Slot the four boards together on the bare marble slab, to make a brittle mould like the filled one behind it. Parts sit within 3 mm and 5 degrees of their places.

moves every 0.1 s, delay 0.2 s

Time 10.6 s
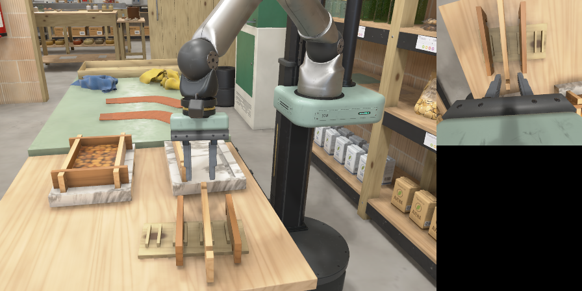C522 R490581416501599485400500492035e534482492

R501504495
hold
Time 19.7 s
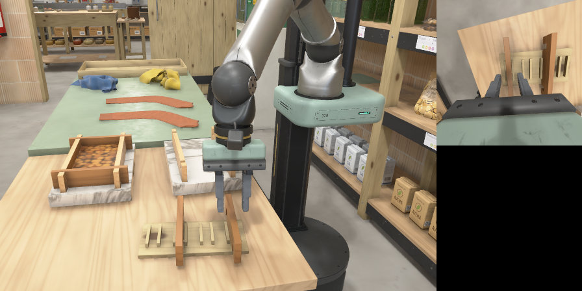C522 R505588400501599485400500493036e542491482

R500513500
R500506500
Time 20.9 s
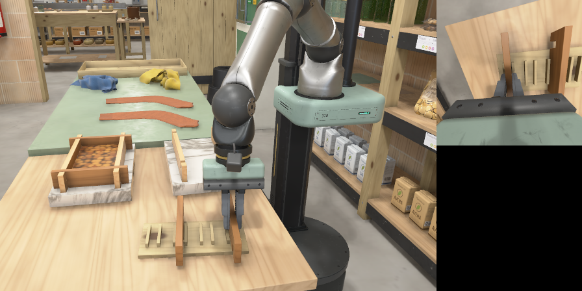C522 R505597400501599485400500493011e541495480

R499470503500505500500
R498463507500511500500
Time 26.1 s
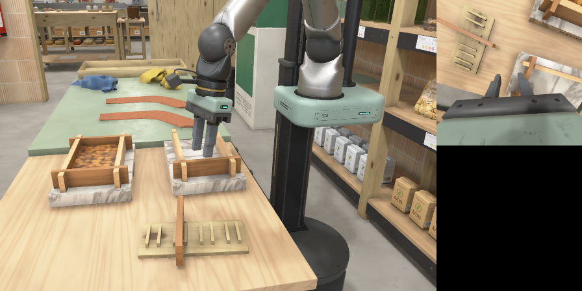C522 R489574436487599490441501581036e549467497

R492501465499473501500
R492503466499472501500
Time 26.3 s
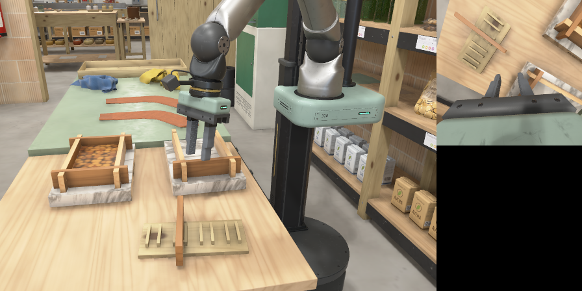C522 R487574429489599487425501566036e545470495

R492505466499472500500
R492509466499473500500
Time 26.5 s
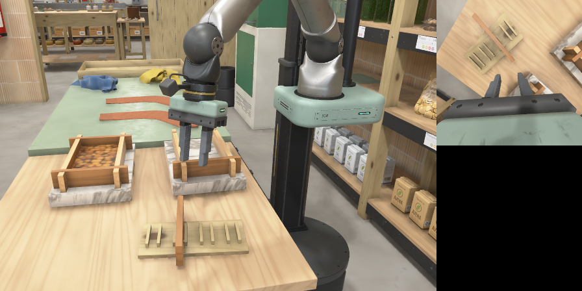C522 R485574421492598484413500549036e541475493

R493513468499474501500
R494517471499477501500
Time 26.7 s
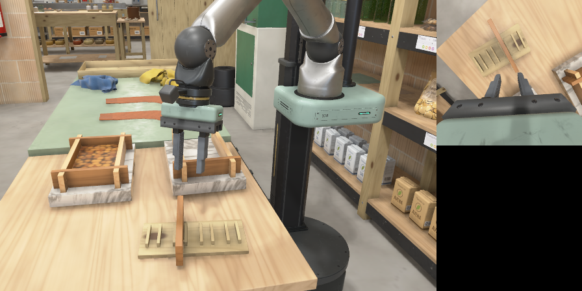C522 R484575413495598482404501529036e536482491

R494519476499483501500
R496517484499491500500
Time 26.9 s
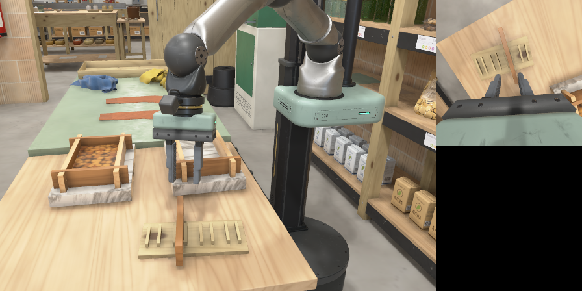C522 R482577406499598481400500510036e532491488

R499513492499497500500
R499507497
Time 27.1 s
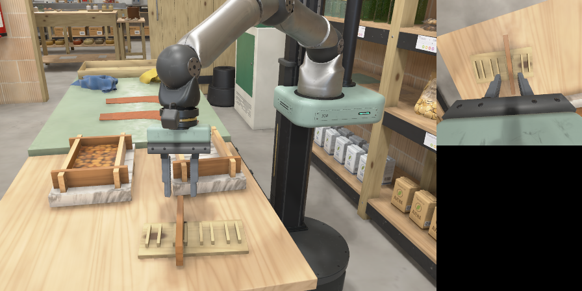C522 R481582401501598481400500496036e530501485

hold
R500500500
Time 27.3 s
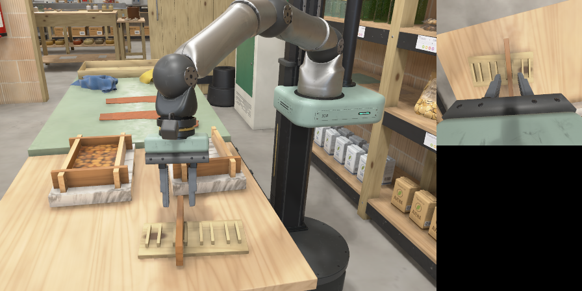C522 R480585399502598481400500493036e529506483

hold
R500501500
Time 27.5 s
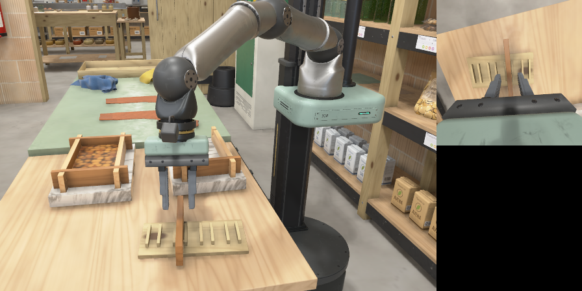C522 R480585399501598480400500493036e529507483

R500507500
R500514500
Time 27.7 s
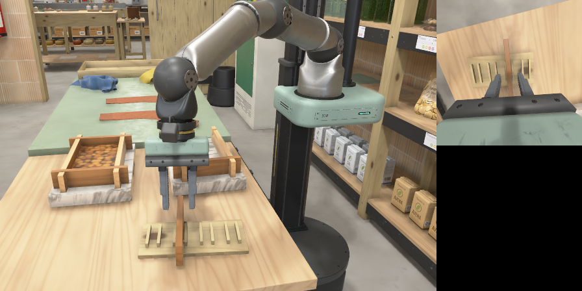C522 R480585399501598480400500493036e529506483

R500520500
R500523500
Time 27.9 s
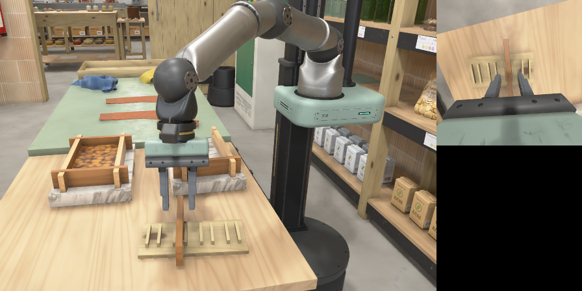C522 R480586399501598480400500493036e529507483

R500519500
R500513500
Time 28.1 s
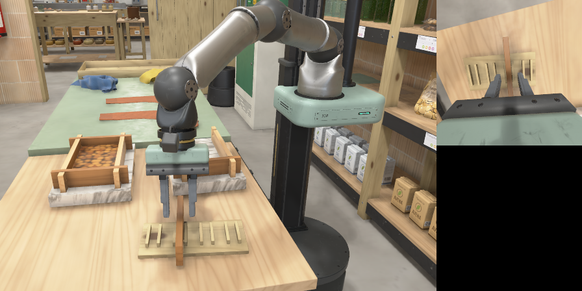C522 R480591399501598480400500493036e529509483

R500505500
R500502500
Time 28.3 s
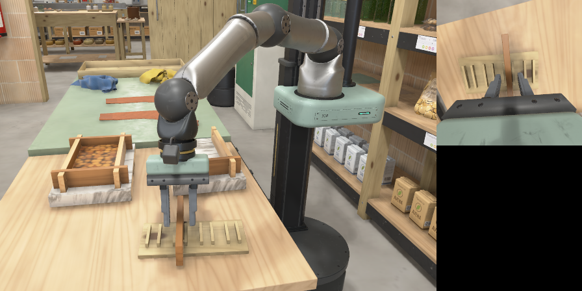C522 R480595399501598480400500493036e528512482

hold
R500500500500500500464
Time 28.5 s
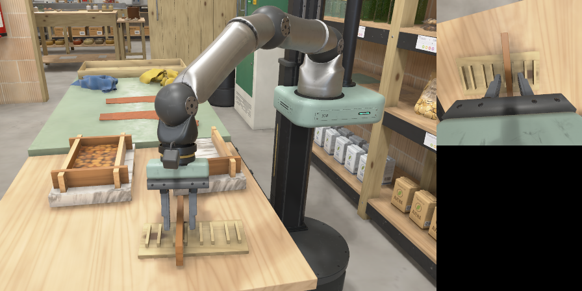C522 R480597399501598480400500493036e528512482

hold
hold
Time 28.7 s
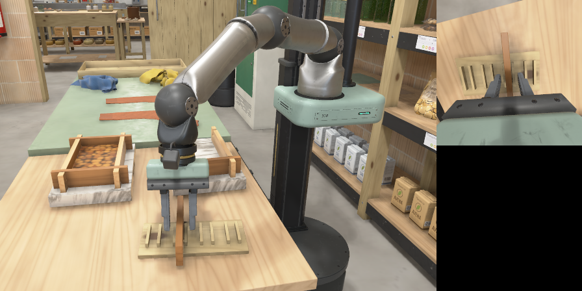C522 R480597399501598480400500493036e528512482

hold
hold
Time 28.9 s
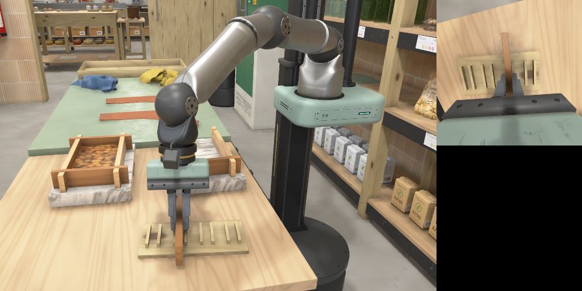C522 R480597399501598480400500493011e528512482

hold
R500492500
R500482501
R500473507500503500500
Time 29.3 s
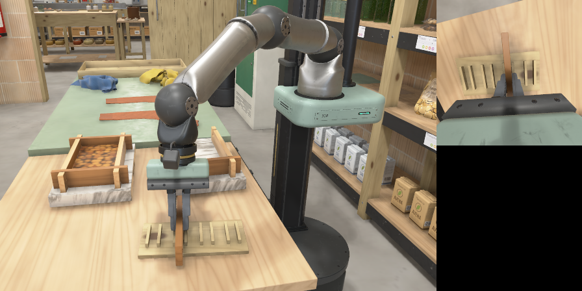C522 R480597399501598480400500493011e528512482

R500469515500506500500
R500469528500513500500
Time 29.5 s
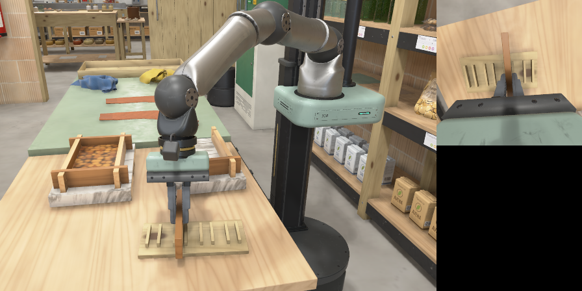C522 R480592399501598480400500494011e528510482

R501474540500519499500
R501479547500521500500
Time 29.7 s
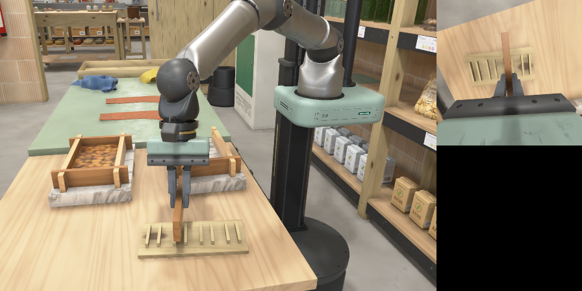C522 R480585403500598480400500500011e529502485

R501484549501521500500
R501489550501521499500
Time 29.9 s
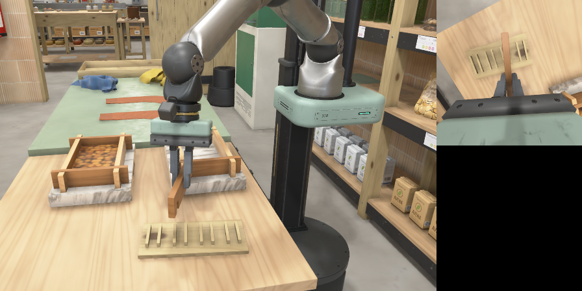C522 R480579413497598480401500516011e531489490

R501492551500522499500
R501494551500522500500
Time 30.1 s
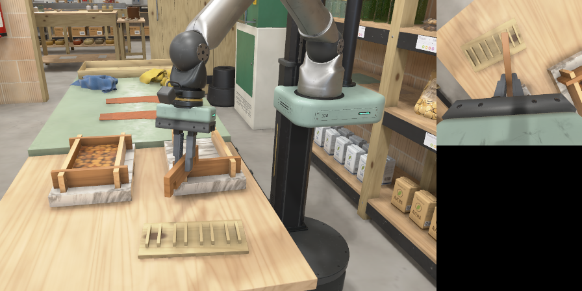C522 R481576424493598481405500532011e534478496

R502496552501521500500
R502498552501521500500
